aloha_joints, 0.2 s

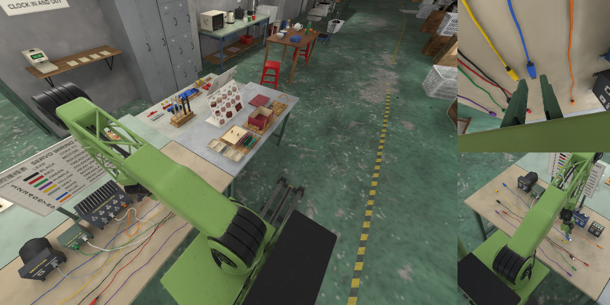R joints -7 69 126 61 -23 41, 640 -15 46, -2 -34 -94, 100 -6 0, 24. Torso joints 924. Base. Camera -12 132 1062, 40 -52 -75, -79 -61 0
[-0.115, 1.201, 2.199, 1.071, -0.393, 0.717, 0.23, 0.924, 0.000, 0.000, 0.000]

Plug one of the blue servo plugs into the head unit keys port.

[-0.114, 1.209, 2.193, 1.071, -0.392, 0.731, 0.23, 0.924, 0.000, 0.000, 0.000]
